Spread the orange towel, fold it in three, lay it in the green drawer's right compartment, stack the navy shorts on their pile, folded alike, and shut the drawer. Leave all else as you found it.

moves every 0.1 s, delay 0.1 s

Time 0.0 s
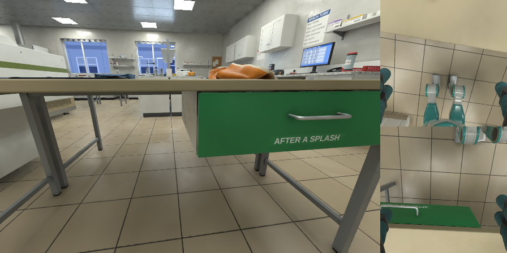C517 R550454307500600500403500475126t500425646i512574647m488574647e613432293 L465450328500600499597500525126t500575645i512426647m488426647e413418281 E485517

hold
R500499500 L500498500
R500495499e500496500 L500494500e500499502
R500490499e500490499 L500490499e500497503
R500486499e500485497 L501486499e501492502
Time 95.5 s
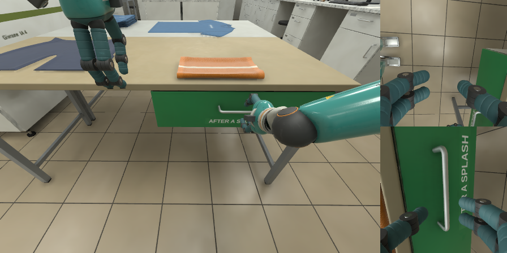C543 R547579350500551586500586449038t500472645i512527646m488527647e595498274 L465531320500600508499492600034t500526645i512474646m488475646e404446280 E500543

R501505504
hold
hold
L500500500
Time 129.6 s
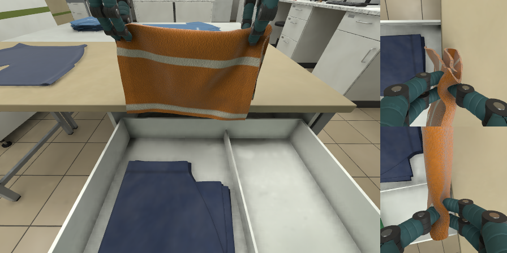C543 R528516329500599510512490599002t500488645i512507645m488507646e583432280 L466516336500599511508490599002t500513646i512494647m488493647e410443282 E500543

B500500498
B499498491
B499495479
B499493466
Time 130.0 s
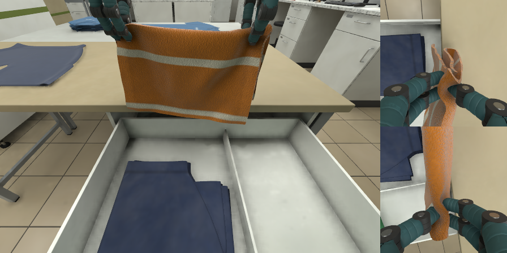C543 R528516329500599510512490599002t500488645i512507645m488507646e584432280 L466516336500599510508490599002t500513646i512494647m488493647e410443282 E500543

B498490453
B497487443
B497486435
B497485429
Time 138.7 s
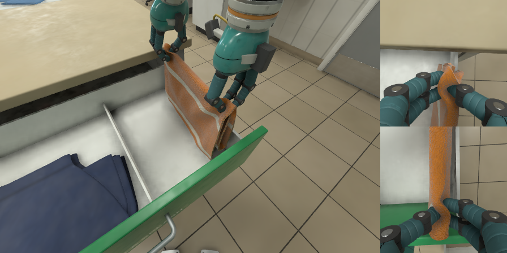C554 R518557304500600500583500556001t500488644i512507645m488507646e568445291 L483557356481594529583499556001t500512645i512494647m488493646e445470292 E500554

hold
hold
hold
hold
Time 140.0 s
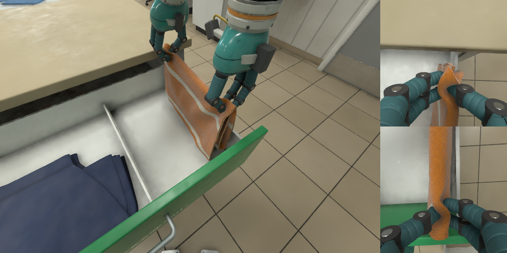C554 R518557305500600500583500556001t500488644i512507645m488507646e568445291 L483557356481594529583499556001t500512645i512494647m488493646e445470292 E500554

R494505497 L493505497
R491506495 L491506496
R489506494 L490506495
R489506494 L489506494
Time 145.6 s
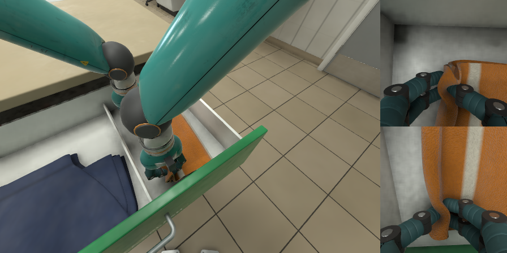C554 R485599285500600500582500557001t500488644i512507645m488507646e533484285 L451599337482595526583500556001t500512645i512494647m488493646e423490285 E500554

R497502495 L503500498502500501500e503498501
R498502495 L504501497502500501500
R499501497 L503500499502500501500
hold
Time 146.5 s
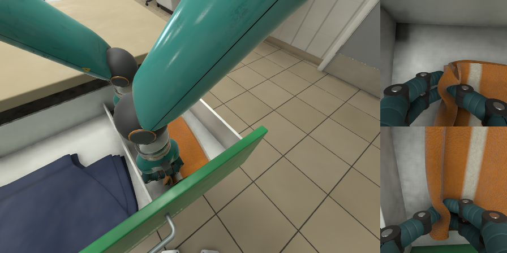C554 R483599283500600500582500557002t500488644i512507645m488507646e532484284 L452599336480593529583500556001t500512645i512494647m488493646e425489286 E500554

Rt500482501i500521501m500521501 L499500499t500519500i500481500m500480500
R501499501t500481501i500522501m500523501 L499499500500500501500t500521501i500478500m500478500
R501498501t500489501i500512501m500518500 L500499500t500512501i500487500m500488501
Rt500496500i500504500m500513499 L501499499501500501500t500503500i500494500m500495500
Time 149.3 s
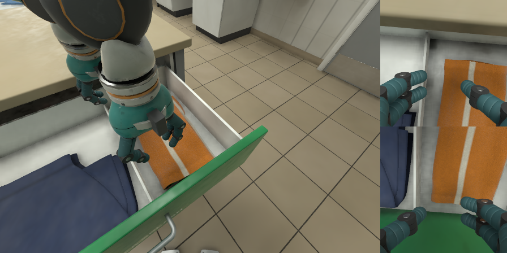C554 R483567285500600500573500568043t500470645i512529646m488529647e538457290 L447566327480593530580498560042t500530646i512471646m488471647e408462286 E500554

R506482505500493500500 L498481497500495498500
R506482505500493500500 L499482496499495498500
R508482505500492499500e509485500 L499482497499496498500
R508482506500492499500e509485500 L498482497500496498500
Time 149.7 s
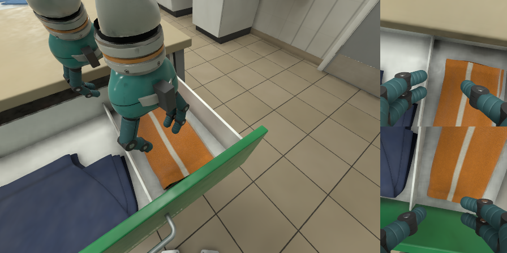C554 R486557288499600500563500577043t500470645i512529646m488529647e543449291 L447557325481594528575496566042t500530646i512471646m488471647e404455284 E500554

R508483506499492500500e511487500 L499483497500496498500
R509484507499493500500 L499484497500496498500
R509484507500493500500 L499484498500496498500
R510486507500493500500 L498486497499496499500
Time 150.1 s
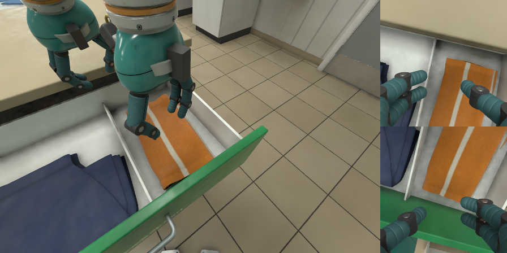C554 R490551290500600500555500583043t500470645i512529646m488529647e547445291 L447550324482594528572494569042t500530646i512471646m488471647e401451282 E500554

R510487507500493500500 L499488498499496499500
R508489506500494500500 L499490499500497498500
R506492504500495500500 L499492499500498499500
R505494503500497499500 L499494499500498499500
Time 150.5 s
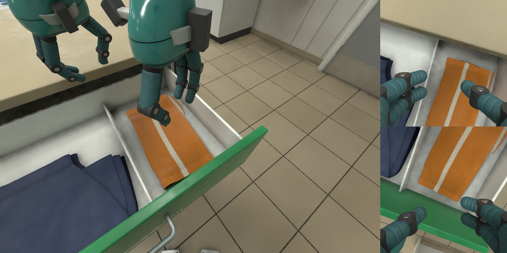C554 R494545293499600500546500589043t500470645i512529646m488529647e553441291 L446545323482595526567492573042t500530646i512471646m488471647e399448280 E500554

R503497502500498499500
hold
L500500500
hold
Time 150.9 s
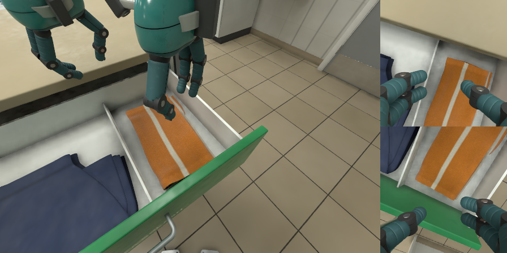C554 R495543294500600500543500590043t500470645i512529646m488529647e554440291 L446544322483595526566492575042t500530646i512471646m488471647e398447280 E500554

R500500500
R502499500m500499500 L499499500500499500500t500498500i500501500m500501500
R506497500500499500500t500506499i500496499m500495499 L498497499499497499500t500490498i500507499m500507499
R512495500501497500500t500502500i500498500m500497500 L496495497499495498500t500498500i500501500m500501500e496494496
R518493499501495500500t500505499i500496499m500496499 L494492495499492497500t500490497i500508498m500508498e493492494
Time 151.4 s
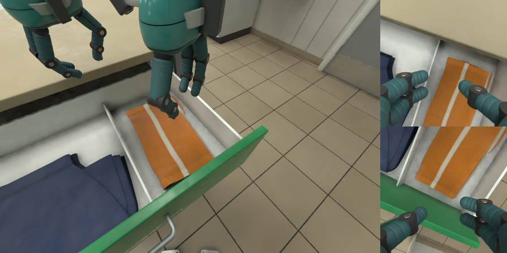C554 R497543294500600500542500591038t500472645i512527646m488527646e556439291 L445543322483595524564492577034t500525645i512474646m488474646e398447279 E500554

R524489499501493500500t500513496i500490498m500489497 L493489494499490496500t500502501i500500501m500500501
R530487500501491500500t500501500i500499500m500499500 L491487493498487494500m500500501
R535485500502490499500t500506499i500495500m500494500e531482491 L489485492497485493500m500498501
R537485499502490499500t500494503i500504502m500505502e532481488 L488484491497484493500i500499500
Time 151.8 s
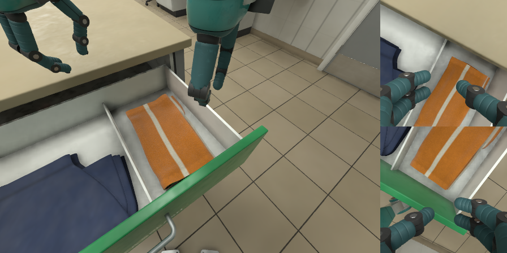C554 R508538294500600502531498595026t500479644i512522645m488521645e565435289 L442538319487597520549489587033t500525645i512475647m488475647e394444276 E500554

R536484499502490499500 L488484491498484494500
R538484499502489499500i500503501 L488484491498484494500
R537485499502489499500m500502500 L489485491497485494500
R536485500502490499500t500499500 L488485491497485493500
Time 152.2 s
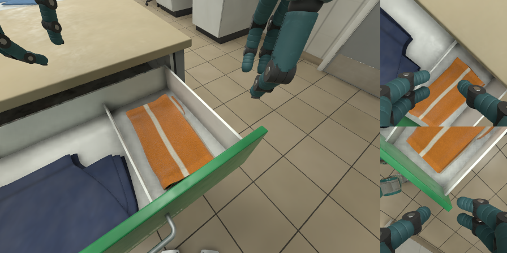C554 R526530294500600506514494599033t500474646i512525647m488525647e585426281 L436530314493599513523489597034t500526646i512475647m488475647e385440267 E500554

R533486500501491499500 L489486492498486494500
R528488499501492499500e526491482 L491488493498488495500
R521491499501494499500e518492485 L493491495498491496500
R515494500501496499500 L494494496499493497500
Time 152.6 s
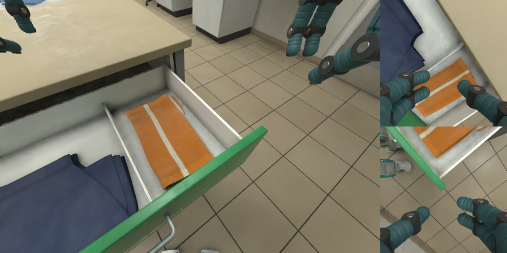C554 R538525293500600508503492600034t500474646i512525647m488525647e595423275 L432525311498600510506491599034t500526646i512475647m488475647e380438262 E500554

R510495501 L497495498500495498500
R505499499500499500500
R501500500
hold
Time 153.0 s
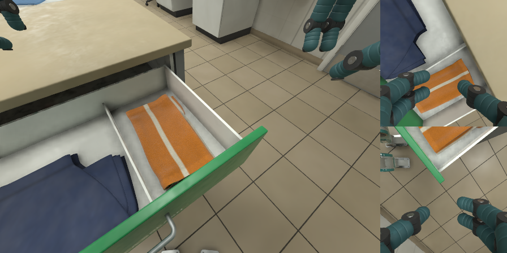C554 R541524293500600509500491600034t500474646i512525647m488525647e600422271 L431524310500600509499491600034t500526646i512475647m488475647e378438259 E500554

L499500500
hold
hold
L499500500
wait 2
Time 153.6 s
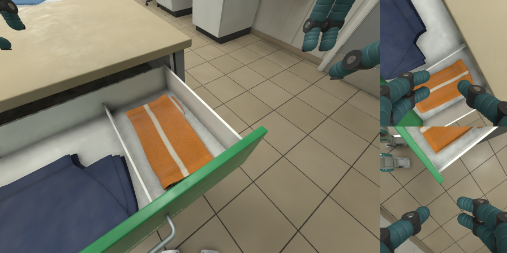C554 R541524293500600509500491600034t500474646i512525647m488525647e600422271 L431524310500600509500491600034t500526646i512475647m488475647e378438259 E500554

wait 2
B499501500
B499503500
B498504500
B497505500
B496506501
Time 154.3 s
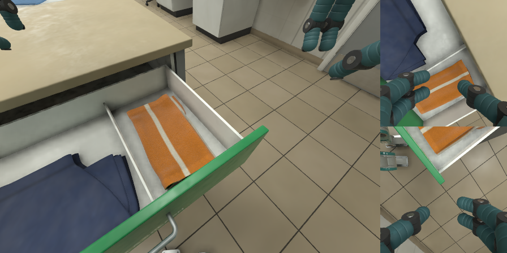C554 R541524293500600509500491600034t500474646i512525647m488525647e600422271 L431524310500600509500491600034t500526646i512475647m488475647e378438259 E500554

B495508501
B494509500
B494511500
B493512500
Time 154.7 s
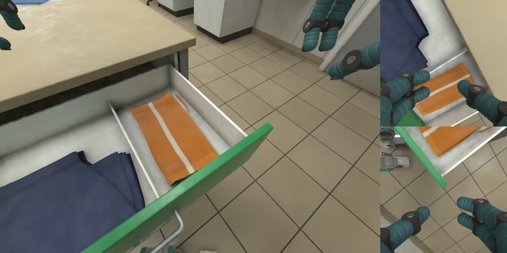C554 R541524293500600509500491600034t500474646i512525647m488525647e600422271 L431524310500600509500491600034t500526646i512475647m488475647e378438259 E500554

B493513500
B492514500
B491515501
B490516501
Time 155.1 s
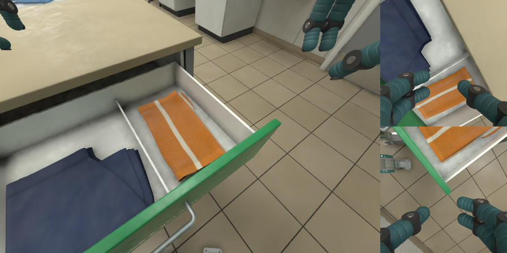C554 R541524293500600509500491600034t500474646i512525647m488525647e599422270 L431524310500600509500491600034t500526646i512475647m488475647e377438258 E500554

B489518500
B489519500
B488520501
B487521501
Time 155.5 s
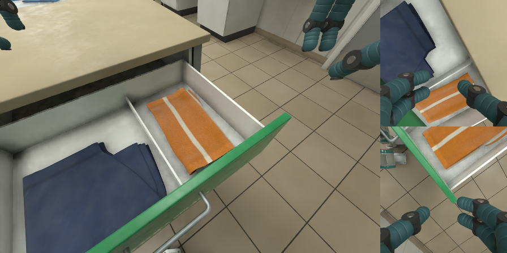C554 R541524293500600509500491600034t500474646i512525647m488525647e600422271 L431524310500600509500491600034t500526646i512475647m488475647e378438259 E500554

B487523500
B486524500
B485525501
B485525501
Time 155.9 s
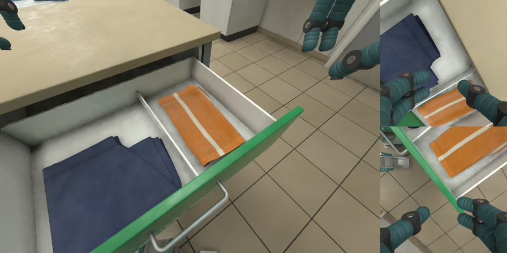C554 R541524293500600509500491600034t500474646i512525647m488525647e600422271 L431524310500600509500491600034t500526646i512475647m488475647e378438259 E500554

B484526501
B484528501
B483529500
B482530500
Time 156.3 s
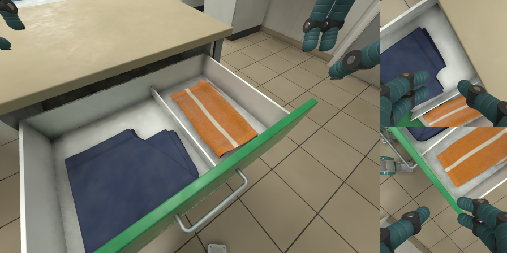C554 R541524293500600509500491600034t500474646i512525647m488525647e598422270 L431524310500600509500491600034t500526646i512475647m488475647e376438258 E500554

B482530501
B482531501
B481532501
B480533501
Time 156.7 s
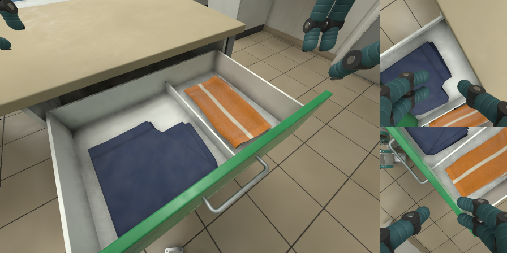C554 R541524293500600509500491600034t500474646i512525647m488525647e600422271 L431524310500600509500491600034t500526646i512475647m488475647e378438259 E500554

B480534501
B479535501
B479536501
B479536501
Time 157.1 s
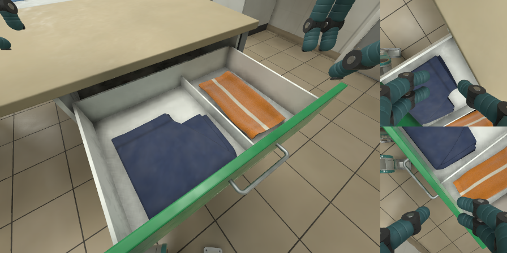C554 R541524293500600509500491600034t500474646i512525647m488525647e600422271 L431524310500600509500491600034t500526646i512475647m488475647e378438259 E500554

B479536501
B478537501
B477538501
B477539501
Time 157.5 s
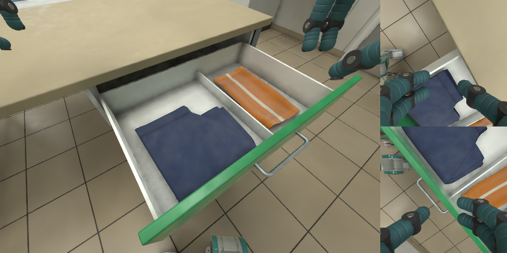C554 R541524293500600509500491600034t500474646i512525647m488525647e598422270 L431524310500600509500491600034t500526646i512475647m488475647e376438257 E500554

B477539501
B477539500
B476540501
B476540501
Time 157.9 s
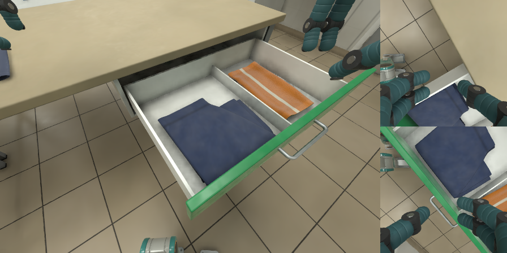C554 R541524293500600509500491600034t500474646i512525647m488525647e600422271 L431524310500600509500491600034t500526646i512475647m488475647e378438259 E500554

B476540501
B476540501
B476541501
B476541501
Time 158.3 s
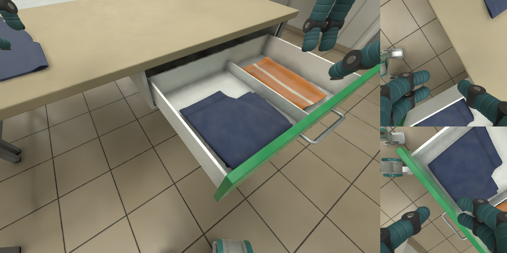C554 R541524293500600509500491600034t500474646i512525647m488525647e600422271 L431524310500600509500491600034t500526646i512475647m488475647e378438259 E500554

B476541501
B475541501
B476541501
B476542501
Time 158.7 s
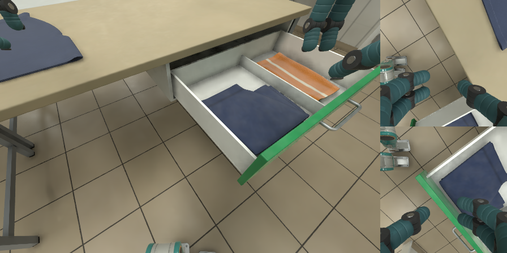C554 R541524293500600509500491600034t500474646i512525647m488525647e600422271 L431524310500600509500491600034t500526646i512475647m488475647e378438259 E500554

B476541501
B475541501
B475541501
B476540501
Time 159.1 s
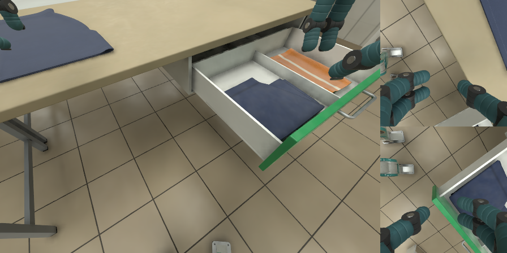C554 R541524293500600509500491600034t500474646i512525647m488525647e600422271 L431524310500600509500491600034t500526646i512475647m488475647e378438258 E500554

B476541501
B476540501
B476540501
B476540501
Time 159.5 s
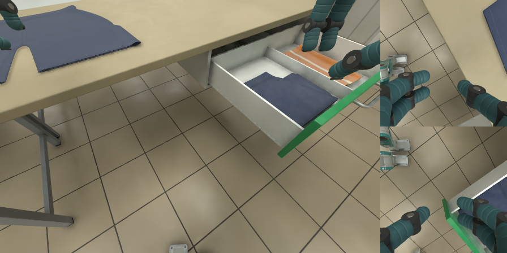C554 R541524293500600509500491600034t500474646i512525647m488525647e600422271 L431524310500600509500491600034t500526646i512475647m488475647e378438258 E500554

B477540501
B477540501
B477538501
B477538501
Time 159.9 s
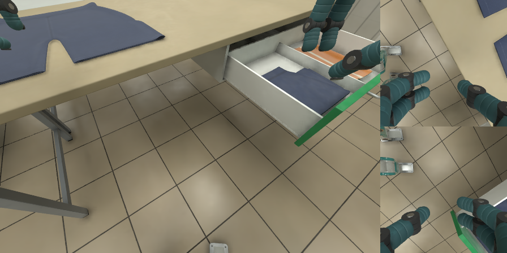C554 R541524293500600509500491600034t500474646i512525647m488525647e598422270 L431524310500600509500491600034t500526646i512475647m488475647e376438257 E500554

B478538501
B478537501
B478536501
B479535501
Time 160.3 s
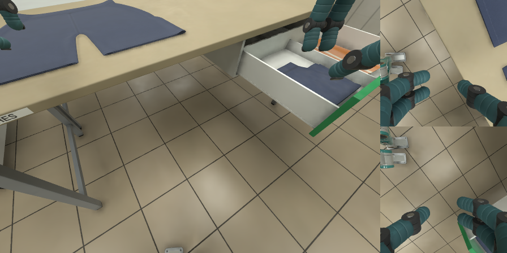C554 R541524293500600509500491600034t500474646i512525647m488525647e600422271 L431524310500600509500491600034t500526646i512475647m488475647e378438259 E500554

B480535501
B480535501
B480534501
B480533500
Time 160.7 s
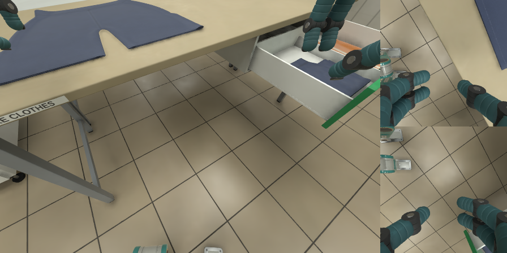C554 R541524293500600509500491600034t500474646i512525647m488525647e600422271 L431524310500600509500491600034t500526646i512475647m488475647e378438259 E500554

B481532500
B481531501
B482530501
B483529501
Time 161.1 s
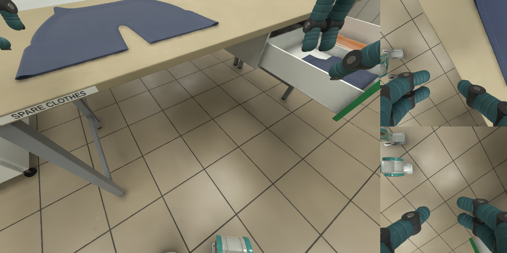C554 R541524293500600509500491600034t500474646i512525647m488525647e600422271 L431524310500600509500491600034t500526646i512475647m488475647e378438259 E500554

B483528501
B484527501
B485526500
B485525500
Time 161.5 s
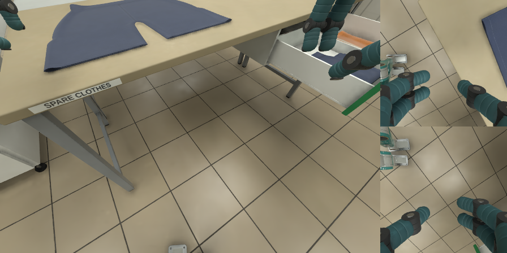C554 R541524293500600509500491600034t500474646i512525647m488525647e600422271 L431524310500600509500491600034t500526646i512475647m488475647e378438259 E500554

B486524501
B486523501
B487522500
B488521500
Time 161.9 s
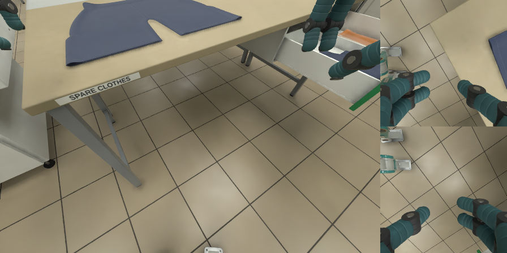C554 R541524293500600509500491600034t500474646i512525647m488525647e600422271 L431524310500600509500491600034t500526646i512475647m488475647e378438259 E500554

B488520501
B489519501
B490517500
B491516500
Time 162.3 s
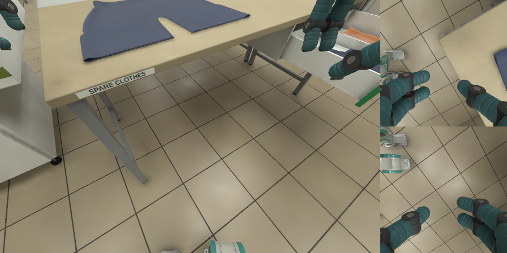C554 R541524293500600509500491600034t500474646i512525647m488525647e600422271 L431524310500600509500491600034t500526646i512475647m488475647e378438259 E500554

B491515501
B492513501
B493512500
B493511500
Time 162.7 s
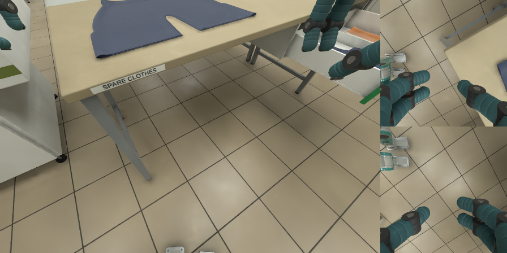C554 R541524293500600509500491600034t500474646i512525647m488525647e600422271 L431524310500600509500491600034t500526646i512475647m488475647e378438259 E500554

B494510500
B495508500
B496507500
B497506500
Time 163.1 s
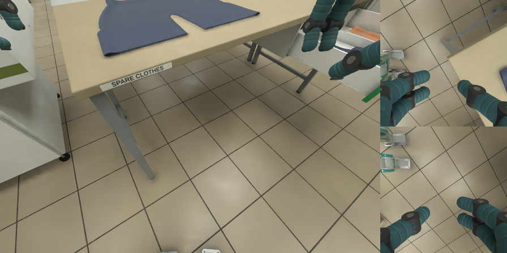C554 R541524293500600509500491600034t500474646i512525647m488525647e600422271 L431524311500600509500491600034t500526646i512475647m488475647e378438259 E500554

B498504500
B498503500
hold
hold
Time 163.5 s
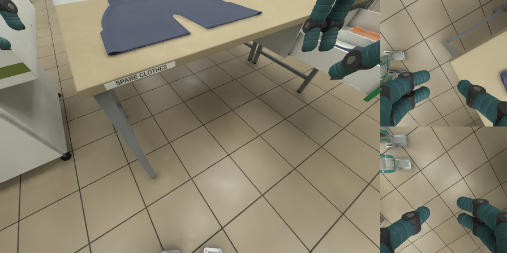C554 R541524293500600509500491600034t500474646i512525647m488525647e600422271 L431524310500600509500491600034t500526646i512475647m488475647e378438259 E500554

hold
E501500
E514494
E541482
